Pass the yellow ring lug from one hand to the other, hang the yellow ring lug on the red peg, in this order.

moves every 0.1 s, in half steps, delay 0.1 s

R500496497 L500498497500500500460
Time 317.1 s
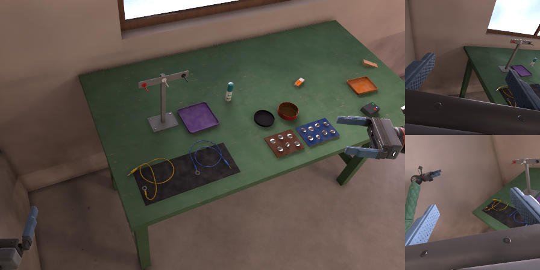C552 R603671389401509512513516598110e729714290 L403690335493512599600501507110e471759204

L504502501498500499460
L511510509496498499460
L522524520491498498500
L536538532487498497500
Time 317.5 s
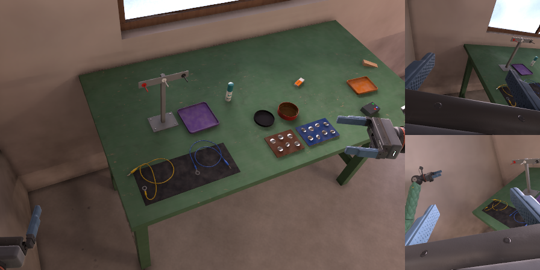C552 R603671389401509512513516598110e729714290 L405694338492516598600500508110e473760205

L547550543483496496500
L555560550478494495500e536510542
L559564555477494497460e541510548
L562568557475494496470e541508551
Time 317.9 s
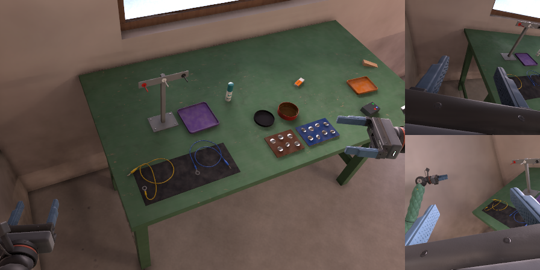C552 R603671389401509512513516598110e729714290 L416705348490529595599499511060e478761209

L561566555475494496500e540506550
L563566556475494496500e541504551
L560564553475494496500e538502551
L561566555475494496500e539500554
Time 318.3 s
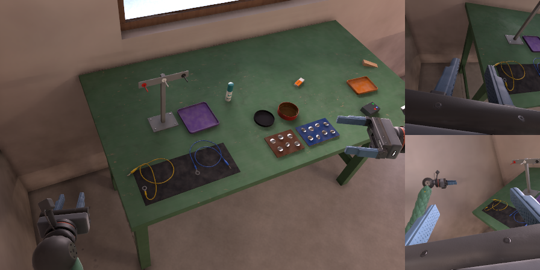C552 R603671389401509512513516598110e729714290 L429720361487546588599498516040e487763219

L556558548478496495500e535500552
L545546539483496496500e526498541
L536538532485496496500e491494521
L536536532485498496500e418482490
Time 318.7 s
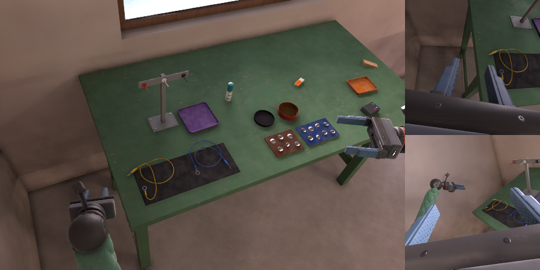C552 R603671389401509512513516598110e729714290 L441733372485560579598498520040e495763229

L538538533485498496500e361466478
R497496495 L540544533484496497500e355454489
L545550536483496496500e376448513
L553558545481496495500e402448539
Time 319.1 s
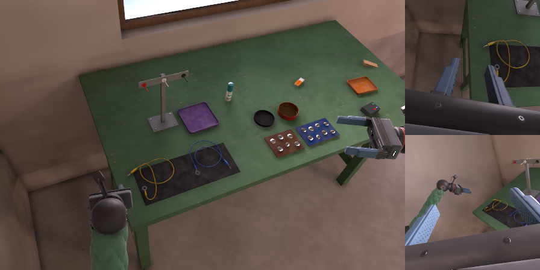C552 R602671388401509512513516598110e729714290 L450742380484569571597499523040e472757226

L559566550478496495500e434454557
R503498497 L559570550480496496500e463462568
L555568547481498495500e488472570
R499496494 L547558538484498495500e504482562
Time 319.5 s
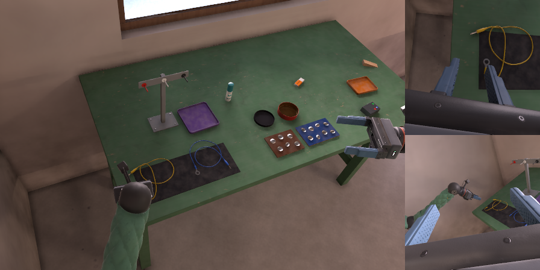C552 R603672389401509512513516598110e729714290 L464760392484581557596500527040e456746239

L536546529488498496500e504482552
L526532519491498498500e490478541
L515518510e482476529
L507506503498500499500e491486518
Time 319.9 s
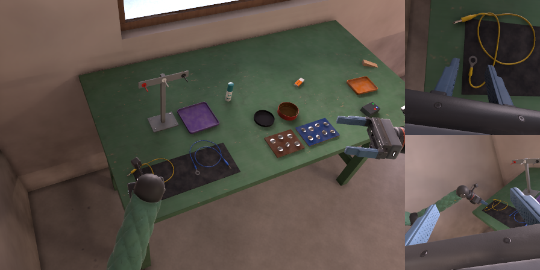C552 R603671389401509512513516598110e729714290 L470768398484584551596501529040e454742247

hold
hold
hold
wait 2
L498494496
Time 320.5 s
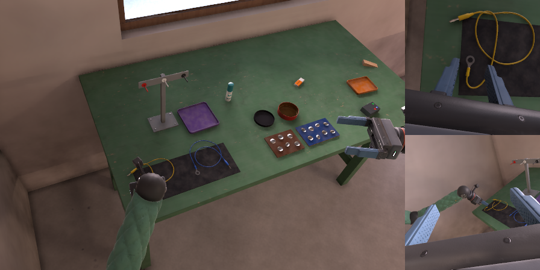C552 R603671389401509512513516598110e729714290 L470768398485585551596500529040e454742247

L497494495
hold
hold
L500498497500500500480
L498504499e495494509
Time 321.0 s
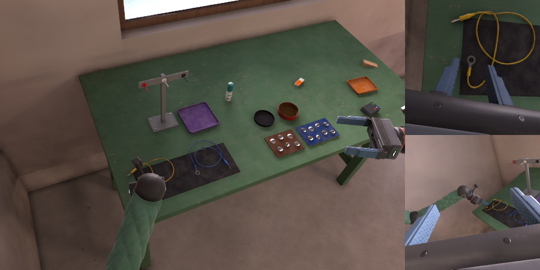C552 R603671389401509512513516598110e729714290 L470768398485585551596500529040e454742247

L499514502e486488512
L497524503e477480512
L497530503e474476513
L496528502e479480514
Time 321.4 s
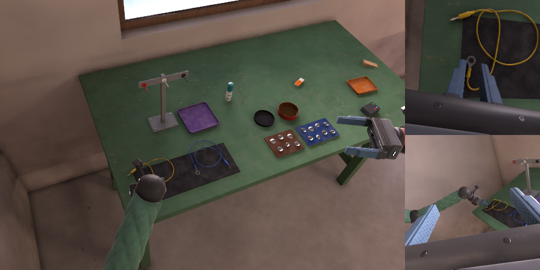C552 R603671389401509512513516598110e729714290 L470773398484585551596500529020e449738248

L497520500e487486513
L498512499e495492509
L500506497500498500500e502496507
hold
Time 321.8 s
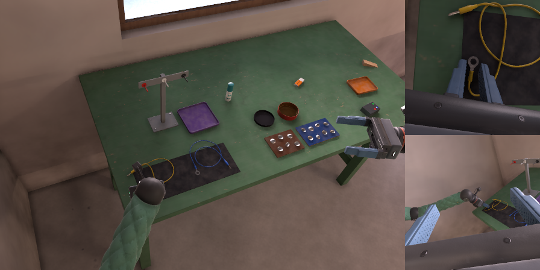C552 R603671389401509512513516598110e729714290 L469777399485585551596500529020e447736249

hold
L500500497500500500480
hold
hold
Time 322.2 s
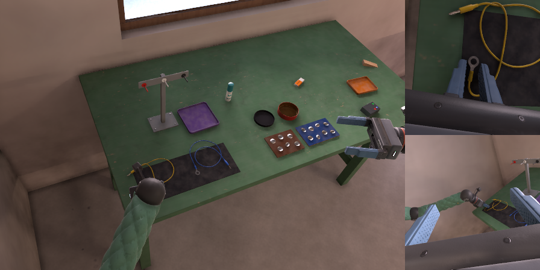C552 R603671389401509512513516598110e729714290 L469777399484585551596500530019e447736249

hold
hold
hold
R491502498500500500460 L500492497501504498500
R482508501500498500460 L500482500504506495500
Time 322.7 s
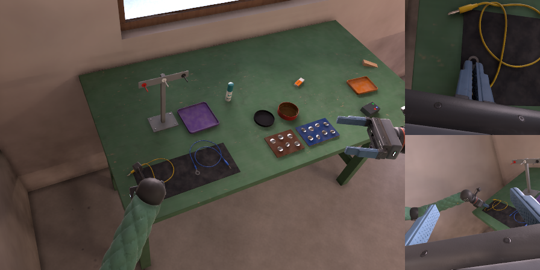C552 R602672389401509512513517598110e729714290 L470777399485585551596500529004e446736248

R469514503500498500460 L502466504508510491500
R459520506498498499460 L506456505510514490500
R445528507497496497460 L508450506513518487500
R436534510497496497468 L509450508515522484500
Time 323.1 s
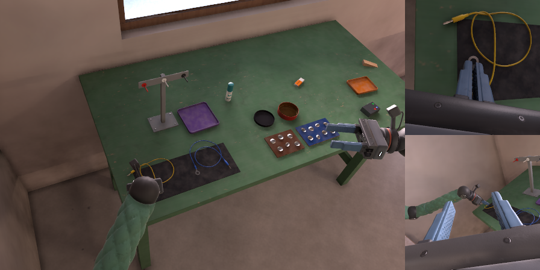C552 R593677391401510509511518598037e727713298 L471769401497582558598491519004e443734246

R430538513498496499500 L510456510518524481500
R426540515498496499500 L512460510518526481500
R426540515497496497500 L512468510518526481500
R426540512497496497500 L512470510518526481500
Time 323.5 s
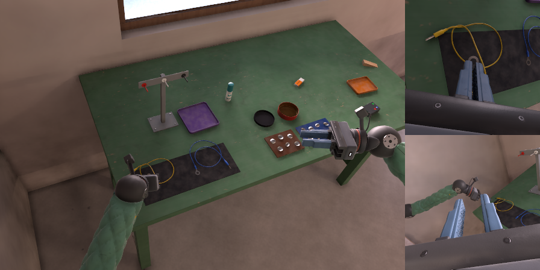C552 R579685394401510506508519598026e724714307 L473762403516574565598478501004e439732244

R427540511497496497500 L512472507518526481500
R427542514497494497500 L511472506519524479500
R427540514 L511472506518524478500
R425540514497496500500 L512470507518526481500
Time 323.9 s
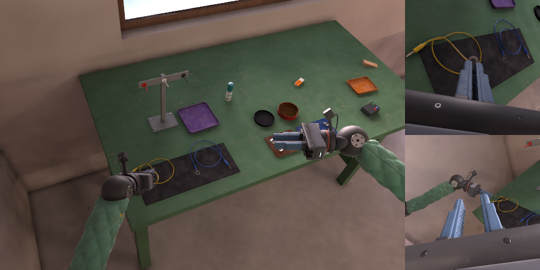C552 R562695398401512502504522597026e716716320 L476756405539561569591465479004e435730242

R426540512496494499500 L511470509518526481500
R425542514497494497500 L512470507519526479500
R426542515497496497500 L511470506518526481500
R426540512497496497500 L510470503518526481500
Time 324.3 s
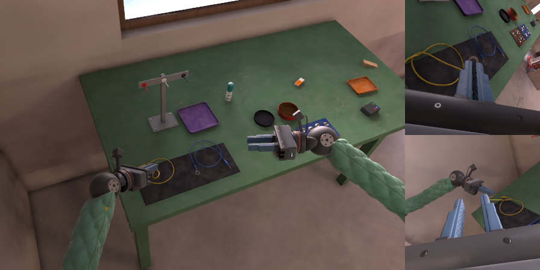C552 R546705402401512497500524597026e703723329 L478750408560544566579457457004e437730244

R426538512497496497500 L510470503518524481500
R426540512497496497500 L510470503518524481500
R427540514498496499500 L510470503518526481500
R427540514498496499500 L510470503518526481500
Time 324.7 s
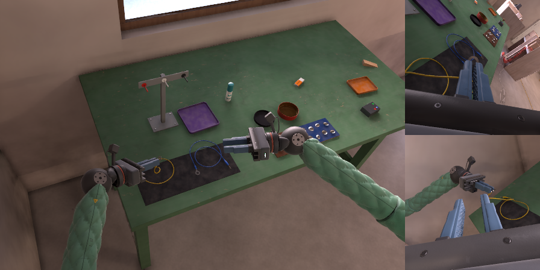C552 R529715405401514493497527596026e687729336 L480744409577526558563454437004e443733249

R425542514497496497500 L509470502518526481500
R425540514497496497500 L509468502518526481500
R426538512497496497500 L509468502518526481500
R427536511497496497500 L507468501518524481500
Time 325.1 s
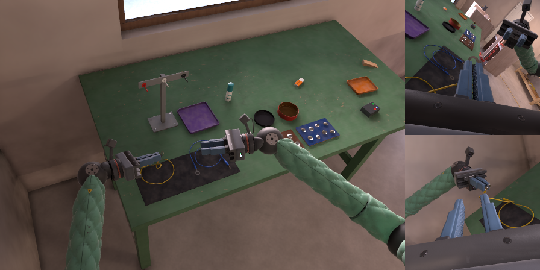C552 R513725409402514489494529595026e670735341 L482738410590507544542456421004e450733259

R430532508498496499500 L507470501518524481500
R436526503498496499500 L507472501518524481500
R446520500 L504472501515522484500
R456514500498498499500 L506478499513520487500
